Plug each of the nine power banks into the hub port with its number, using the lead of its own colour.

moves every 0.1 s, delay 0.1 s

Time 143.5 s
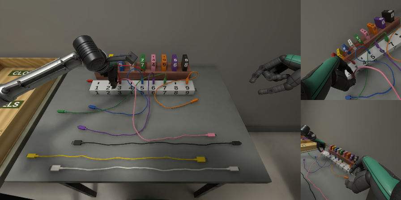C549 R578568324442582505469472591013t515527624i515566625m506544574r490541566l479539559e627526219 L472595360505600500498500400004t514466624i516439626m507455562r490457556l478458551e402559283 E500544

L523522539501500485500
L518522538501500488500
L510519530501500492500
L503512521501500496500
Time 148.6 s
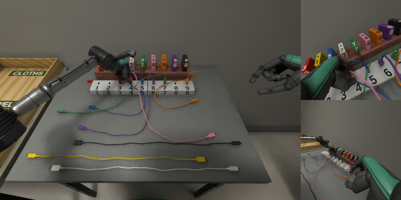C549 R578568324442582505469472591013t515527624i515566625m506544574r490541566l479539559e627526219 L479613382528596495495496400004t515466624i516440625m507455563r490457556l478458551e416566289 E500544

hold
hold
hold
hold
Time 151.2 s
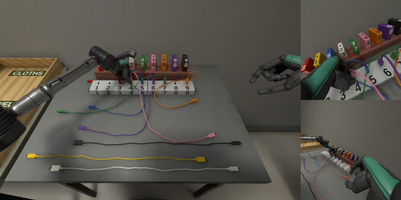C549 R578568324442582505469472591013t515527624i515566625m506544574r490541566l479539559e627526219 L480613382528596494495496400004t515466624i515439626m507455563r490457557l478458552e416565289 E500544

Lt500512500i500489500l501502507
Lt499513500i499489500m500500505r500500502l500501505
L500499500t500506500i499491500r500500502l500501505
L498495501t500501500i499493500m500500502r500500502l500500504
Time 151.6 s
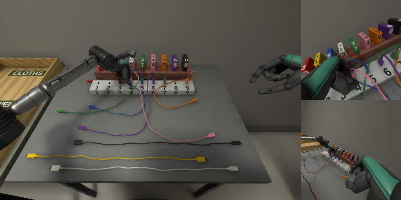C549 R578568324442582505469472591013t515527624i515566625m506544574r490541566l479539559e627526219 L479613382527596494495495400021t515479624i515430625m506456573r490459563l479461559e415565289 E500544

L497489502i499494500r500500502
L495482503
L493477503r500501501
L493478502l500500499
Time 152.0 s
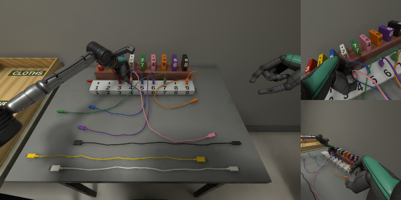C549 R578568324442582505469472591013t515527624i515566625m506544574r490541566l479539559e627526219 L478607382527596494495495400022t515478624i515425625m506456574r490459565l479461562e414563289 E500544

L496484501i500501500
L498491501i500502500r500501501l500500498
L500497500i500504500
hold
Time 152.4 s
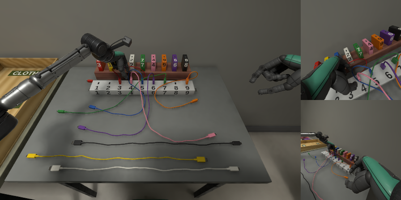C549 R578568324442582505469472591013t515527624i515566625m506544574r490541566l479539559e627526219 L476603382528596494495495400021t515478624i515427625m506456574r490460566l478461560e413561289 E500544

hold
L504500500502499504500t500498500
L509500499505499509500t500496500i500504500
L514501499508498513500
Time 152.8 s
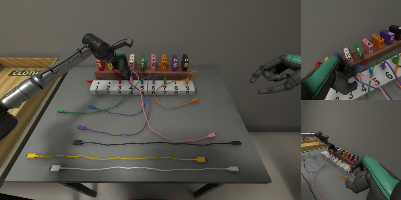C549 R578568324442582505469472591013t515527624i515566625m506544574r490541566l479539559e627526219 L478603382522597497496498400019t515476624i515429625m506456574r490460566l478461560e414561290 E500544

L515503499509498514500t500496500i500504500
L516508501507498512500
L515513503504499508500t501487497i502513497m500500498r500499498l501500498
L510516503502499504500t500499500i500502500m500501500r500499500l501500500
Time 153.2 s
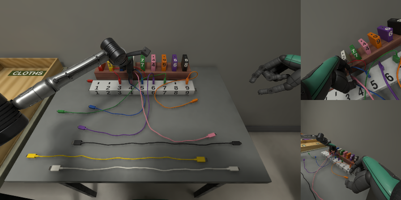C549 R578568324442582505469472591013t515527624i515566625m506544574r490541566l479539559e627526219 L483606383507599507498507400013t515472624i515433625m506456574r490460566l478461560e418562292 E500544

L504516501t501489497i502511497m500500498r500500498l500500499
L501516499t499506502i499495502m500500501r500500501l500500501
L499516499
L498514498m500500503
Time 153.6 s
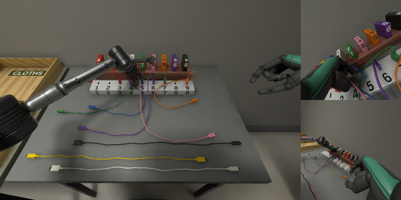C549 R578568324442582505469472591013t515527624i515566625m506544574r490541566l479539559e627526219 L485613383505600509498509400008t515470624i516436625m506456572r490460566l479461559e422564292 E500544

L497510496
L495508494t500501500
L493506494m500500504
L490506496e490499497
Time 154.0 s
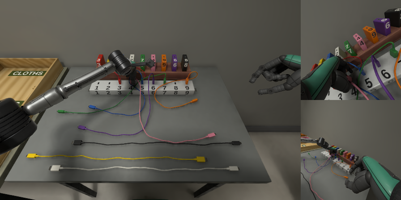C549 R578568324442581505469472591013t515527624i515566625m506544574r490541566l479539559e627526219 L484614382505599509498509400012t515472625i515434626m506457572r490460566l479461560e421565291 E500544

L489505497m500500505
L488505499
L487505499m499500506
L485505500
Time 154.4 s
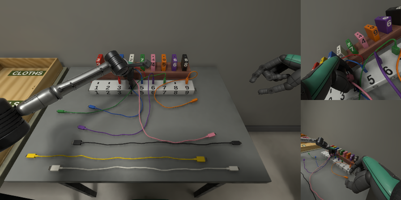C549 R578568324442581505469472591013t515527624i515566625m506544574r490541566l479539559e626526219 L480614381505599509498509400013t517473625i515434626m506457576r490460566l479461560e417564290 E500544

L487504500m499500501
L487504500t495500499m500500498
L488504500
Lt493502500m500500498
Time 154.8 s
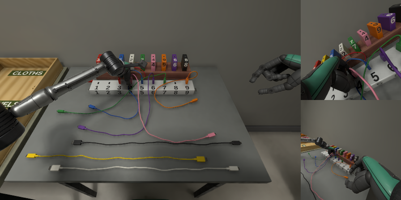C549 R578568324442581505469472591013t515527624i515566625m506544574r490541566l479539559e626526219 L477615381505599509498509400011t518471624i515434626m506457576r490460566l479461560e414564289 E500544

L494503500t494502500
Lt494502501m500500499
Lt495503501
Lt495503501
L496502500t495504501
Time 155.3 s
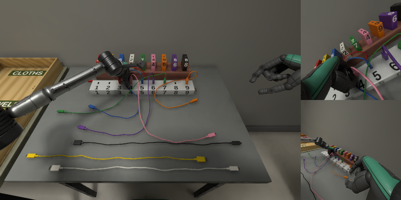C549 R578568324442581505469472591013t515527624i515566625m506544574r490541566l479539559e627526219 L476615381505599509498509400010t515471624i515434626m506456575r490460566l479461560e414564289 E500544

L497499500
L499494501t496505500
L504491502498500497500t498504500
L509490502495500495500t500503500
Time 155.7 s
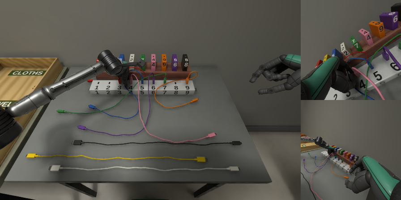C549 R578568324442582505469472591013t515527624i515566625m506544574r490541566l479539559e627526219 L476613381505600508498508400013t511474624i515435626m506456575r490460566l479461560e414564289 E500544

L511493502494500494500t502500500i499499499
L511495502495501494500t504498500
L506497501497501496500i500499500
hold
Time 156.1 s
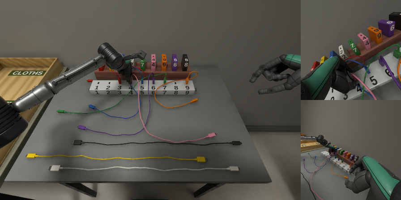C549 R578568324442582505469472591013t515527624i515566625m506544574r490541566l479539559e627526219 L481610382514599500498500400014t514474624i515434625m506456575r490460566l479461560e417563291 E500544

Lt501499500
hold
Lt501497500i500503500
Lt500495500i500505500
Lt500495500i500505500
Lt500495500i500505500
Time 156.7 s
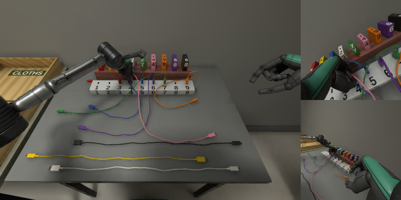C549 R578568324442582505469472591013t515527624i515566625m506544574r490541566l479539559e627526219 L481610382514599500498500400010t515471624i516436626m506457575r490460566l479461560e417563291 E500544

Lt500495500i500500499
Lt501494498i501507498
Lt502484494i503518494m500500497r500500497l500500498
Lt503474489i505527489
Lt503472488i505529487m500500497r500500497l501500497
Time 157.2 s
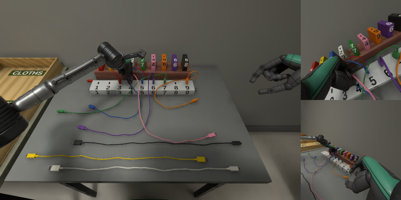C549 R578568324442582505469472591013t515527624i515566625m506544574r490541566l479539559e627526219 L481611382514599500498500400004t515467624i516439625m506456574r490460566l479461559e417563291 E500544

Lm500500497r500500497l501499497
Lm500500497r500500497
Lm500500497r500500497l500500498
Lm500500497r500500497l500500498
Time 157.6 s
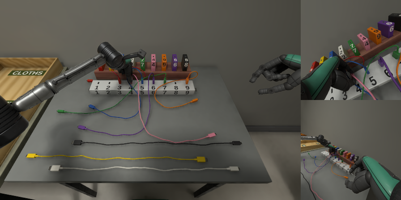C549 R578568324442582505469472591013t515527624i515566625m506544574r490541566l479539559e627526219 L481611382514599500498500400003t515466624i516440625m506456569r490460561l479460555e417563291 E500544

L500501499
L499502499m500500497r500499497l500499498
hold
L499502499m500500497l500499498
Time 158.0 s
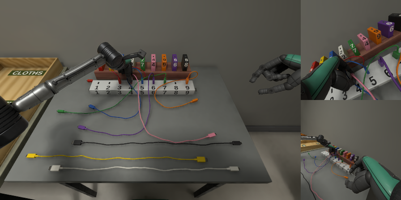C549 R578568324442582505469472591013t515527624i515566625m506544574r490541566l479539559e627526219 L481611382514599500498500400003t515466624i516440625m506456566r490459558l478460553e417563291 E500544

hold
Lm500499498r500499499l500499499
Lt503469486i505532484
L499503498t504467484i506534482r500499499
L498505498t504466484i506535482r499498499
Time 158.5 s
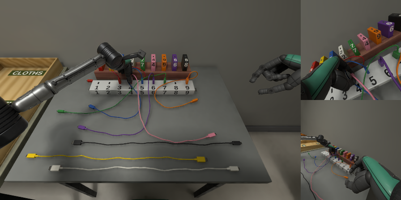C549 R578568324442582505469472591013t515527624i515566625m506544574r490541566l479539559e627526219 L481611381514599500498501400003t515466624i516440625m506455563r490458556l478458551e417563291 E500544

L498508498
L498511498
L498513498
L498514499
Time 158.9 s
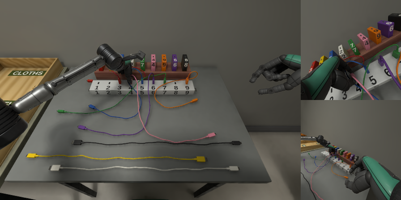C549 R578568324442581505469472591013t515527624i515566625m506544574r490541566l479539559e627526219 L480612382514599501498501400003t515466624i516440625m506455563r489457556l478458551e417564291 E500544

L498514499
hold
hold
L499508499
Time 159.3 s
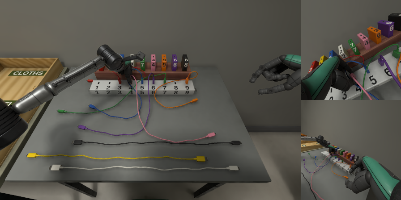C548 R578568324442581505469472591013t515527624i515566625m506544574r490541566l479539559e627526219 L480612382515599501498502400003t515466624i516440625m506455563r489457556l478458551e417564291 E500544

L499504499
L499500499
L499496499
L499496499
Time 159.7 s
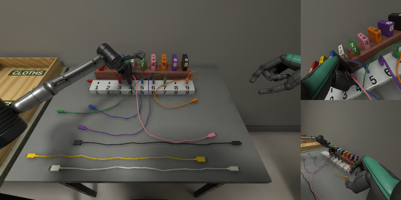C549 R578568324442582505469472591013t515527624i515566625m506544574r490541566l479539559e627526218 L480611381514599500498500400003t515466624i516440625m506455563r489457556l478458551e417563290 E500544

Lt505465483i507536481
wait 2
L499501499
L499504499
L499504499
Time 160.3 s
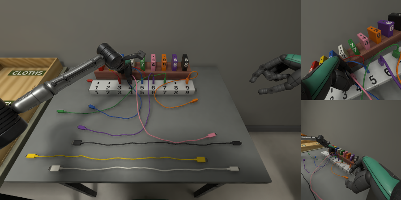C549 R578568324442582505469472591013t515527624i515566625m506544574r490541566l479539559e627526218 L480611381514599500498501400003t515466624i516440626m506455563r489457556l478458551e417563290 E500544

hold
L499504499
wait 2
L499503499t503474489i505527488m500500502r500501502l500500501
L500501499t501491497i501510496m500500504r500502505l501501502
L500500500t500504500i499497500m500502508r501504507l501502507
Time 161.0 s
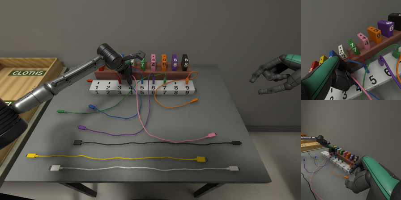C549 R578568324442582505469472591013t515527624i515566625m506544574r490541566l479539559e627526219 L480611381514599500498501400004t515466624i516439626m506455564r490457557l478458552e417564290 E500544

L500499500t500506501i499496500m500501509r500502507l501502504
Lt501506500i500496500e500496502
Li500497500r500499503l500500502
L500496500t500501500i500499500m500500502r500500502
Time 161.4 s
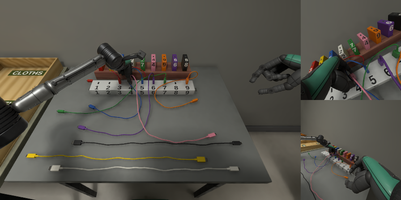C549 R578568324442582505469472591013t515527624i515566625m506544574r490541566l479539559e627526219 L480611381514599500498500400011t515472624i515435625m506457573r490460564l479460556e417563290 E500544

L500494500t500499500
L500492500i500501500l500500501
L500493500
L500495500
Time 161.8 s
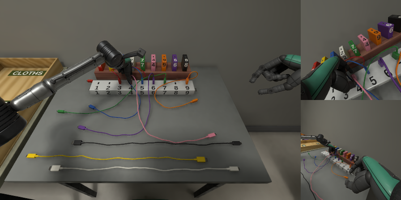C549 R578568324442582505469472591013t515527624i515566625m506544574r490541566l479539559e627526219 L481609381514599500498500400011t515472624i515434626m507457575r490460566l478460559e417562291 E500544

Ll501501501
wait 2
Lt500496500i500505500
hold
Lt500496500i501506500
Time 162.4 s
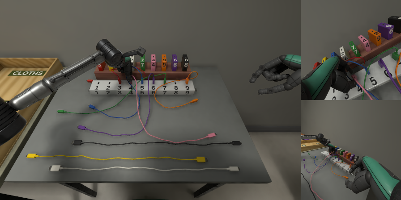C549 R578568324442582505469472591013t515527624i515566625m506544574r490541566l479539559e627526219 L481608381514599500498500400009t515471624i515436626m507457575r490460566l479461560e416562291 E500544

Lt500496500
Lt499500500
Lt500492498i501510497m500500498r500499499l500500499
Lt500499500i500501500m500499500r500499500l500499500
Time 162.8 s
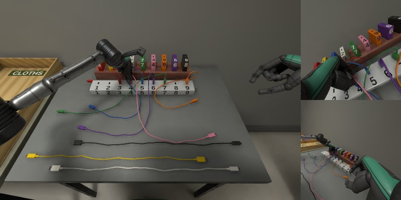C549 R578568324442582505469472591013t515527624i515566625m506544574r490541566l479539559e627526219 L481608381514599500498500400002t515466624i516442626m507457575r490460566l479461560e416562291 E500544

Lt501495498i501506498m500500499r500500499
Lt501490497i502512496m500500497r500500497l500500498
Li502511496l501500497
Li502511496m500500497r500500497
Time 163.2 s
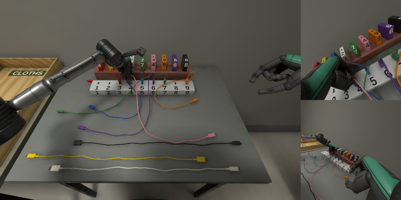C549 R578568324442582505469472591013t515527624i515566625m506544574r490541566l479539559e627526219 L481608381514599500498500400000t516462623i517445625m507457572r490460564l479461558e417562291 E500544

Lt500492498i501509497m500500497r500500497l501499498
L500501499t500495499i500507498m500500497l500500498
L500503499t500497499i500505498m500500497r500500497l500500498
L499507499t500498500m500500497r500499497l500500498
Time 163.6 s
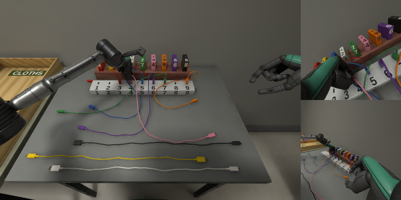C549 R578568324442582505469472591013t515527624i515566625m506544574r490541566l479539559e627526219 L481608381514599500498500400000t515462623i516445625m507456569r490460561l479460555e416562291 E500544

L499511499t500499500i500504499m500499498r500499499l500499499
L500514499t500499500i500502500m500500501
L500518498t500499500m500500502r500500502l500500501
L500522498m500500503r500500503l500501502
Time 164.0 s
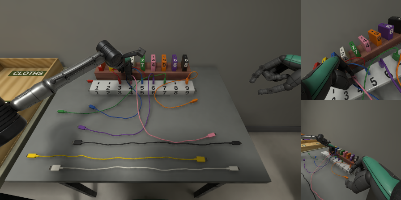C548 R578568325442581505469472591013t515527624i515566625m506544574r490541566l479539559e627526219 L481608382514599502498502400000t515464624i516447625m507456566r490459559l479459554e417562291 E500544

L500524497i500499500m500500503l501501502
L500525497r500500502l501500502
Lt500498500m500500502r500500502
L500522497i500499501l500500502
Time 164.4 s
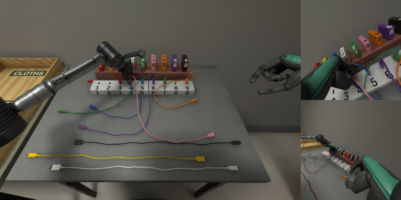C548 R578568325442581505469472591013t515527624i515566625m506544574r490541566l479539559e627526220 L481609383515599503498503400000t515464624i517447624m507456571r490459563l479460557e417563292 E500544

L500515497m500500501
L500510498m500500501
L500505498r500500501
L500503498
